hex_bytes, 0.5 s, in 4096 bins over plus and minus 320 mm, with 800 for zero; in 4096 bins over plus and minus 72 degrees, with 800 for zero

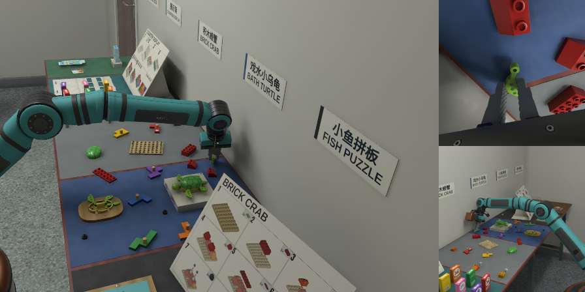R 40 797 1316, 0 94 34, -98 6 -17, 17. Camera 826, 4 50 87, 100 -8 0

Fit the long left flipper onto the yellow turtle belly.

887A1570E8268C7B36E91
